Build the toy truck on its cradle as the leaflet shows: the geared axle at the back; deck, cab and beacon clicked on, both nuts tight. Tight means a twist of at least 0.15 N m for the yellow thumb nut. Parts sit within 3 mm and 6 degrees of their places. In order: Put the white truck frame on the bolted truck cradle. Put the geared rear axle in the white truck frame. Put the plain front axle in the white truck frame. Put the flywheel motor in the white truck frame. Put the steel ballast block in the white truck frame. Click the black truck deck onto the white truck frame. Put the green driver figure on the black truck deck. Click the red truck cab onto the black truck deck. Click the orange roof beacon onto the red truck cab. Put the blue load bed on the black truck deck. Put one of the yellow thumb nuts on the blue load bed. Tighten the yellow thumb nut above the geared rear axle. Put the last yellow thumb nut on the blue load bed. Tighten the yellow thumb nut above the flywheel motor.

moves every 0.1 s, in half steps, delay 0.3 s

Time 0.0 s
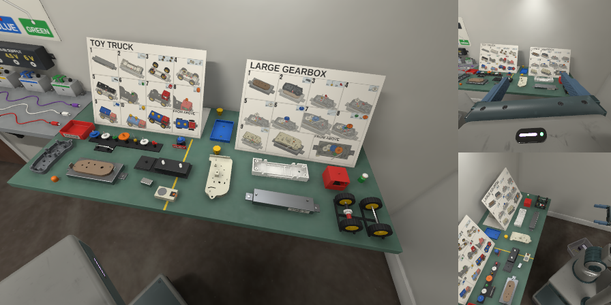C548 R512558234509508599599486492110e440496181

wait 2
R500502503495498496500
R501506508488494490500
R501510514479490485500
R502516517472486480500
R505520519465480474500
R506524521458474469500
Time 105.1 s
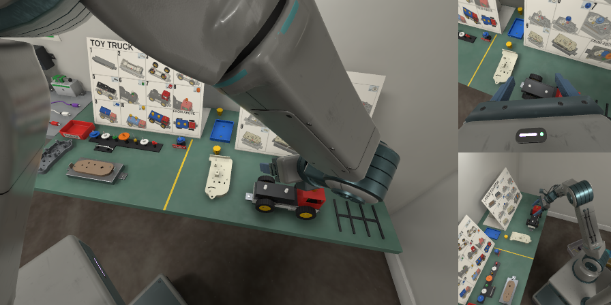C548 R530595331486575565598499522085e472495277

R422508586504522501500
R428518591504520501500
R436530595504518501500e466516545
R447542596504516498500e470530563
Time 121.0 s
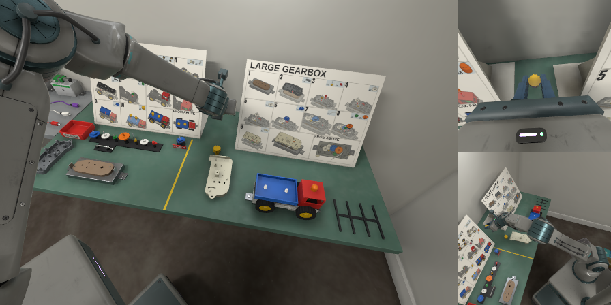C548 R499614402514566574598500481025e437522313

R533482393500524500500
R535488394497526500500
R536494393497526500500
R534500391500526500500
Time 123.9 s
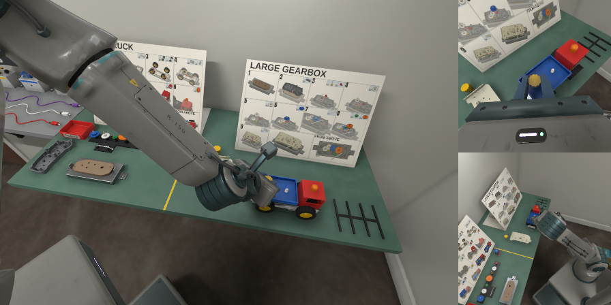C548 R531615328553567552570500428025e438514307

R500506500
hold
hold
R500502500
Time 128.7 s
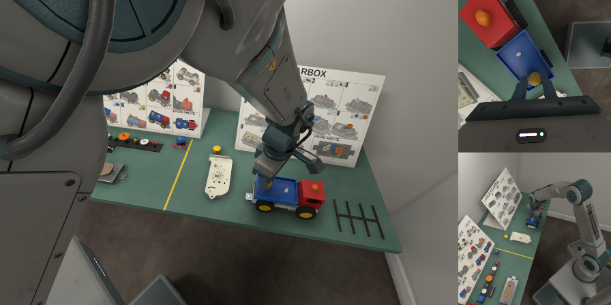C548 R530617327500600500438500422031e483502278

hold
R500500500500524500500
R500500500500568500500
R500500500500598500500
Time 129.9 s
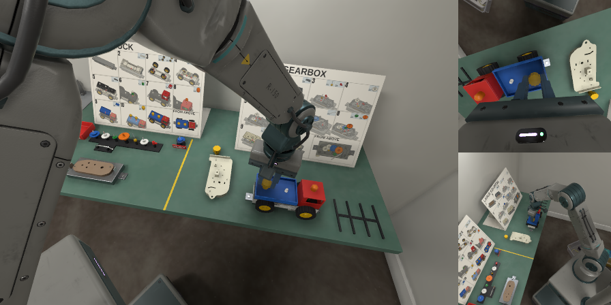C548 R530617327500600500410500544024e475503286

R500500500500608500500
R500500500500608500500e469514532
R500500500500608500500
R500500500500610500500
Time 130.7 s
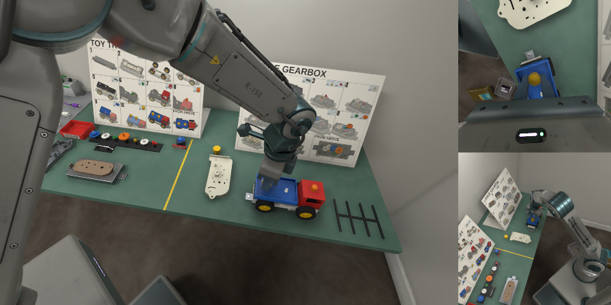C548 R530617327500600500558500582024e463509299

R502500501500610500500
R502500501501608498500
R500500500501608498500
R500500500500610500500
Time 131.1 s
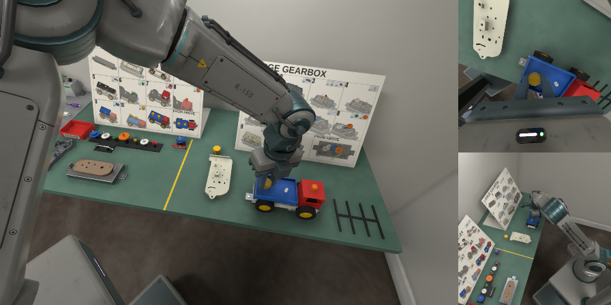C548 R530617327500600500599500514024e457514305

R500500500500610500500e478534531
R502502501500608500500
R502502501502608501500
R502502501502584501500
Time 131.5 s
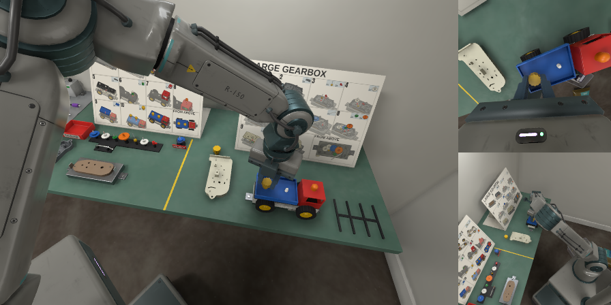C548 R530617327500600500578500438024e452520311

R502500501502542501500
hold
hold
R502500501500500500513
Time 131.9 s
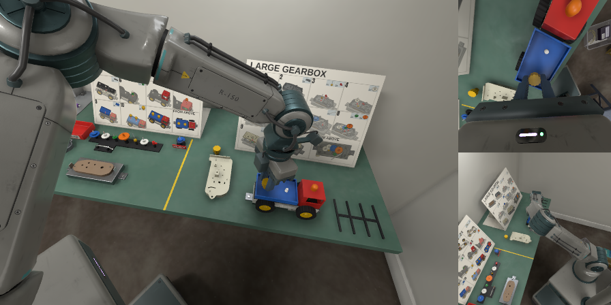C548 R530617327500600500531500405024e450525315

hold
hold
hold
R500500500500490500500
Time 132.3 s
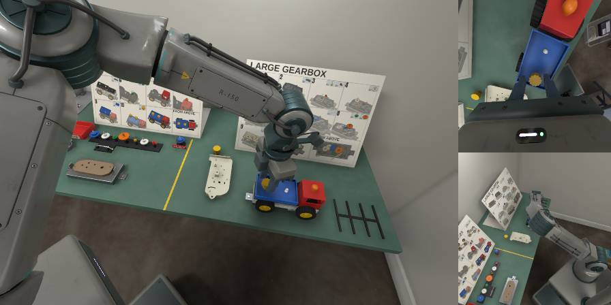C548 R530617327500600500529500404037e450525315

R500500500500452500500e505490491
R501500498500412500500
R501500498500392500500
R500498500500388500500
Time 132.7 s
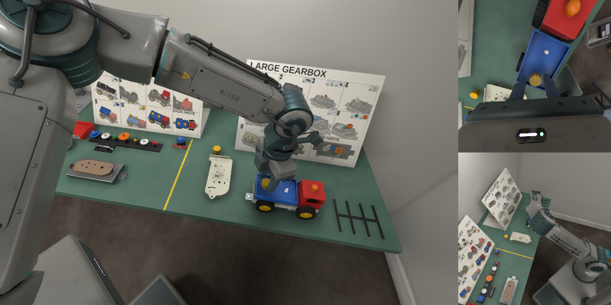C548 R530617327500600500544500410037e450524314

R500498500500388500500e520470475
R498500499500388500500
R500500500500388500500
R500500500500388500500
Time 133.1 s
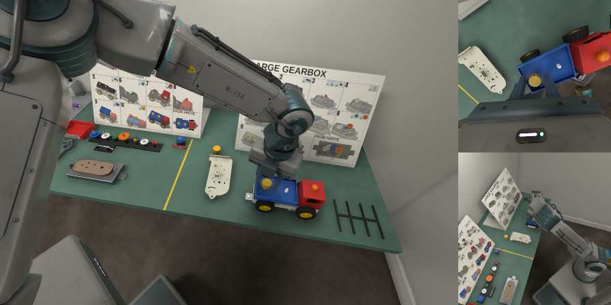C548 R530617327500600500592500461037e454519310

R501500498500388500500e524476473
R500500500500388500500
R500498500500388500500
R500498500499388502500
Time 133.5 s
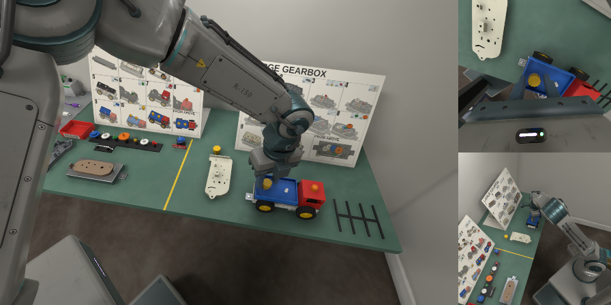C548 R530617327501600500586499551037e460511302

R501500498499388502500
R500500500500388500500
R500498500500388500500e523486475
R498498499500388500500
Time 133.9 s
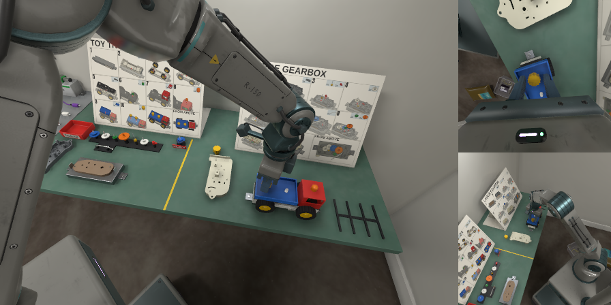C548 R530617327500600500519500598037e466507296

R500500500500390500500
R500500500500390500500
R500500500499388502500
R500500500499388502500
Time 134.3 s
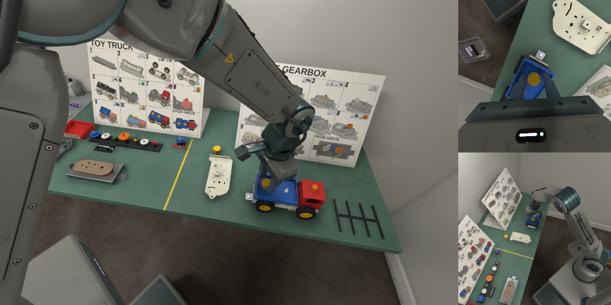C548 R530617327501600500440500580037e471504290

R500500500500388500500e522494476
R500500500500388500500
R498500499500388500500
R501498498500388500500
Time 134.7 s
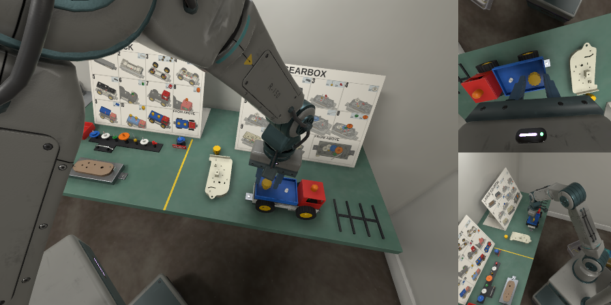C548 R530617327500600500400500509037e477502284

R501498498500388500500
R500500500500388500500
R500500500500390500500e521500481
R500500500500390500500
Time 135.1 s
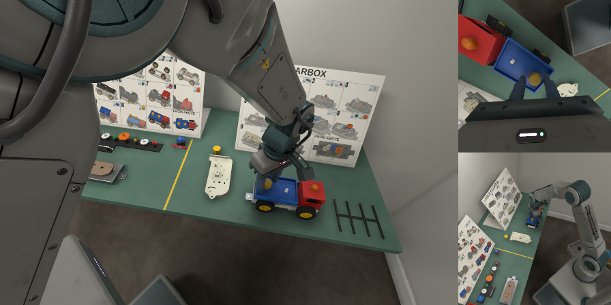C548 R530617327500600500427500432037e483501279

R499500502499388502500
R500500500499396502500
R500500500502434501500
hold
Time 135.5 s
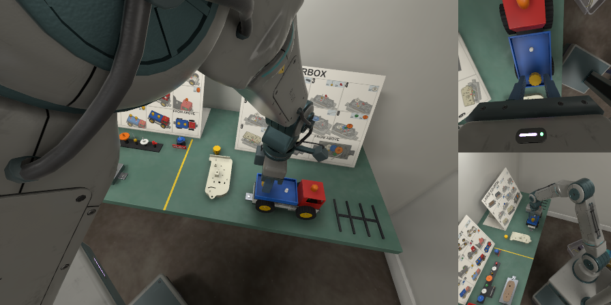C548 R530617327500600500501500400037e488502274

R500500500500496500500
hold
hold
R498500499
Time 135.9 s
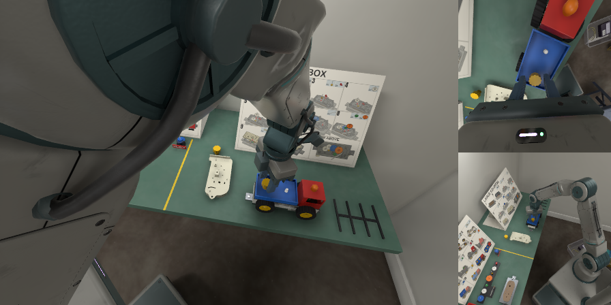C548 R530617327500600500531500405037e490502272

R497500497500502500493
hold
hold
R500500500500500500493
hold
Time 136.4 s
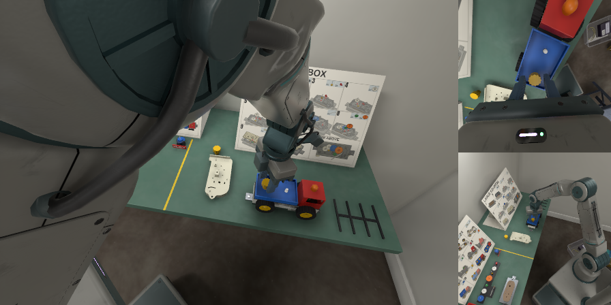C548 R530617327500600500530500405030e490502272

R500500500500500500493
hold
hold
R500500500500506500500
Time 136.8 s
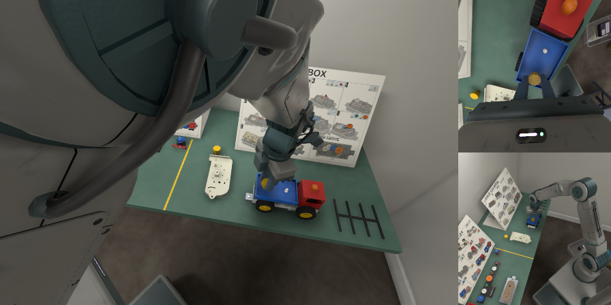C548 R530617327500600500530500405025e490502272

R500500500500546500500
R500500500500588500500
R500500500500608500500
R500500500500612500500e470498527
R501500498500612500500
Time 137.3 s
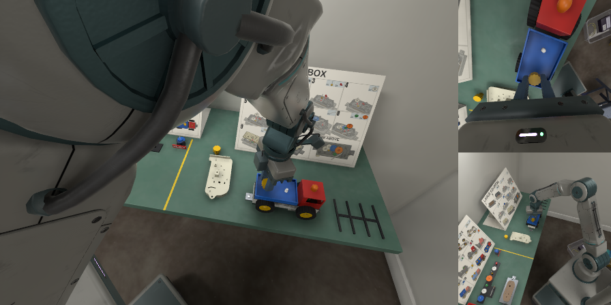C548 R530617327500600500516500401024e489502273

R500500500500612500500
R501500498500612500500
R500500500498612499500
R500500500498612499500
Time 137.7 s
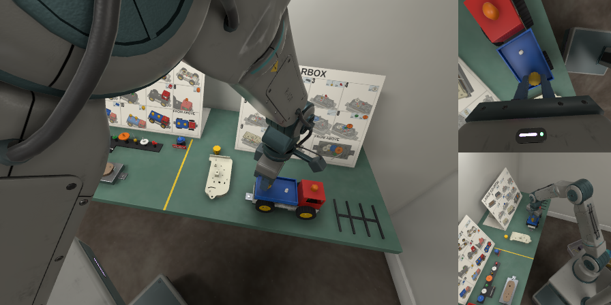C548 R530617327500600501439500421024e483501278

R500500500500612500500
R500500500500612500500e472506529
R500500500500612500500
R500500500500612500500
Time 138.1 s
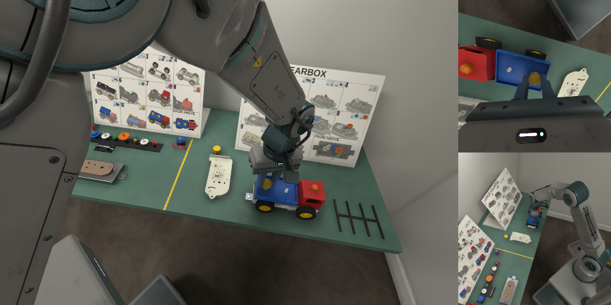C548 R530617327500600500400500503024e477502284

R500500500500612500500
R500500500500612500500
R500500500500612500500e469514532
R498500499500612500500
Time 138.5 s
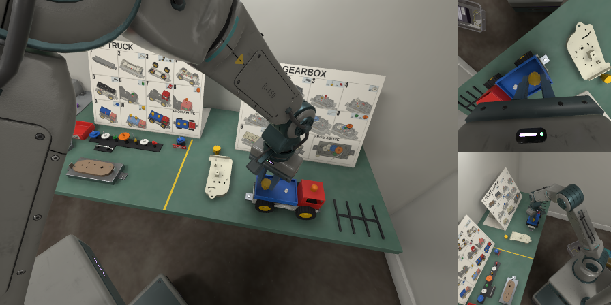C548 R530617327500600501435499576024e471504290

R500500500500612500500
R500500500500612500500
R500500500500612500500
R500500500500612500500
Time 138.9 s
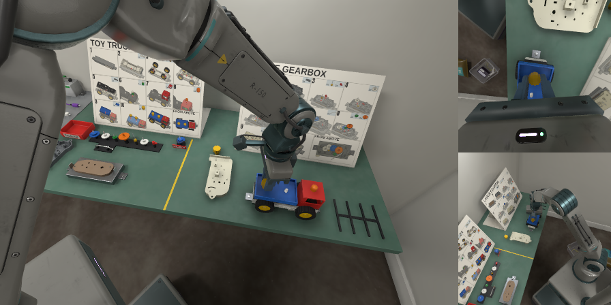C548 R530617327500600501503499600024e467506295

R500500500500612500500
R500500500500612500500e471528533
R500502500500612500500
R499502502500612500500
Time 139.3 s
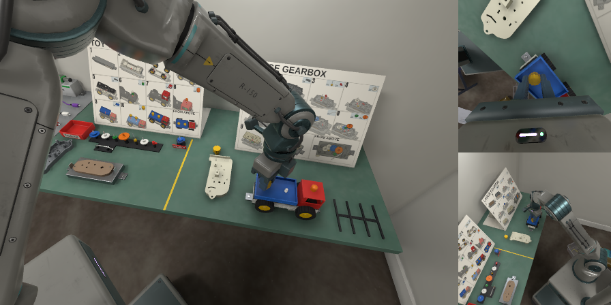C548 R530617327500600500576500564024e461510301

R502502501500610500500
R502502501500610500500
R502502501500612500500e479536529
R500502500502612501500
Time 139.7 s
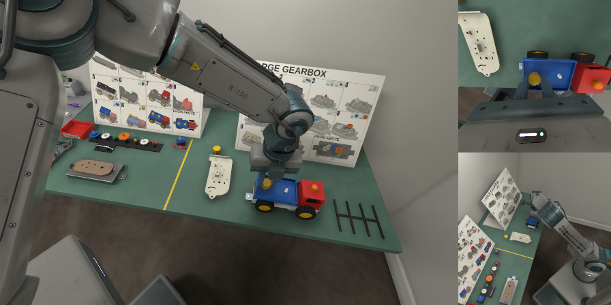C548 R530617327500600500597500476024e454517309

R500502500502604501500
R502502501500566500500
R502500501500524500500
hold
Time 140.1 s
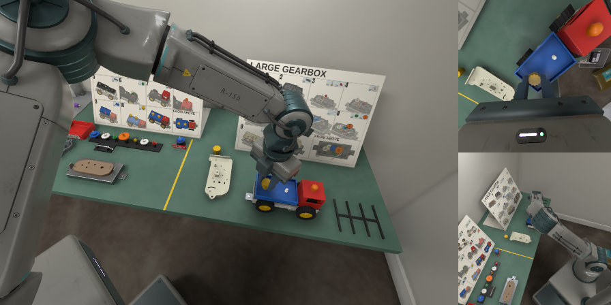C548 R530617327500600500557500418024e451523313

hold
R500502500500500500513
hold
hold
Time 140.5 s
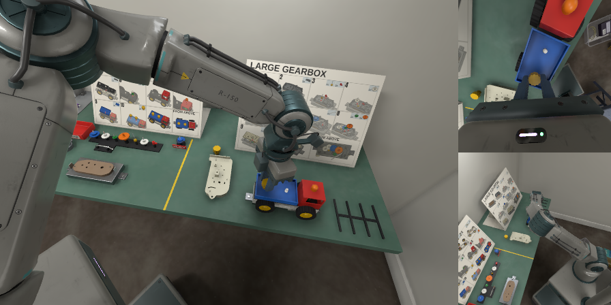C548 R530617327500600500530500405024e449525315

hold
R501500498500474500500
R501500498500430500500e510482488
R501498498500398500500
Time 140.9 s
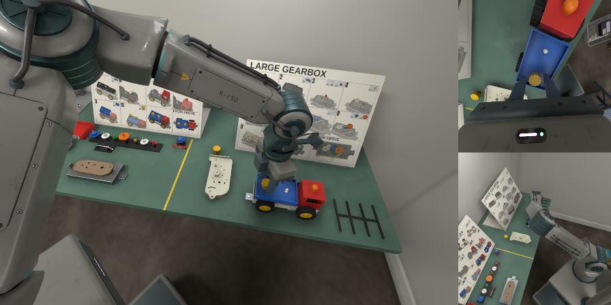C548 R530618327500600500530500405037e449525315

R500498500500388500500
R500498500500388500500
R500500500500388500500e520472475
R500500500500388500500
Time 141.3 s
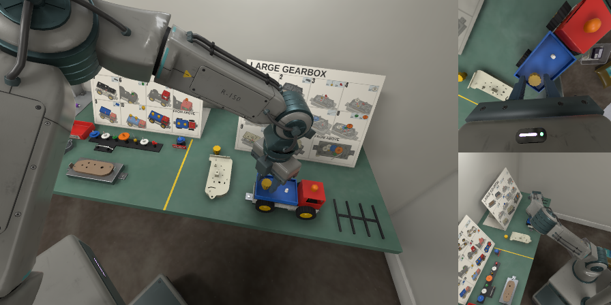C548 R530618327500600500575500434037e453520311

R500500500500388500500
R501498498500388500500
R500498500500388500500
R500500500500388500500e524480473
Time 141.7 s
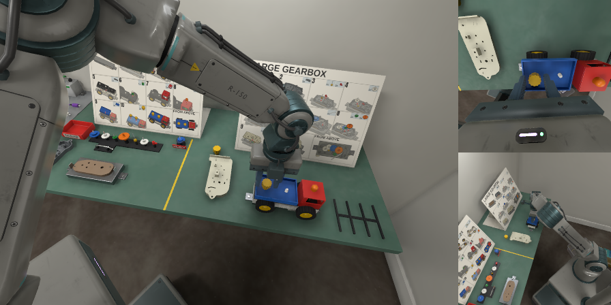C548 R530618327500600500599500512037e458513305

R500500500500388500500
R500500500500388500500
R500498500499388502500
R501500498499390502500
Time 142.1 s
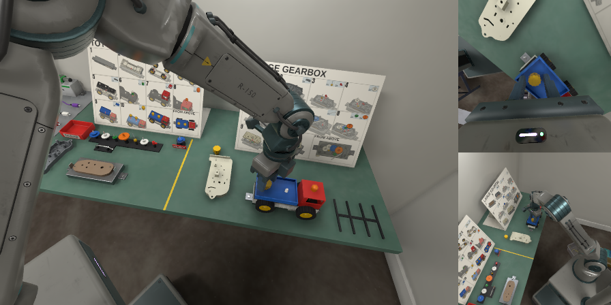C548 R530617327500600500566499575037e462509300

R500500500500390500500
R500500500500388500500e523488475
R500498500500388500500
R500500500500388500500
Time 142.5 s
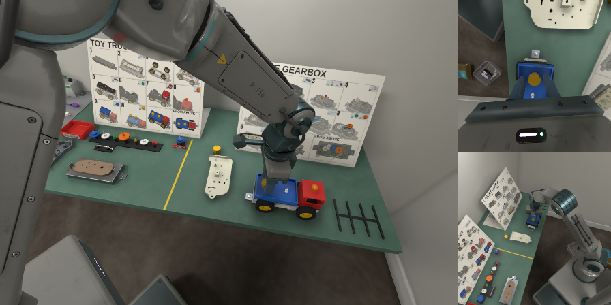C548 R530617327500600500488500599037e468506294

R501500498500388500500
R500498500500388500500
R500500500499388502500e522494479
R498500499499388502500
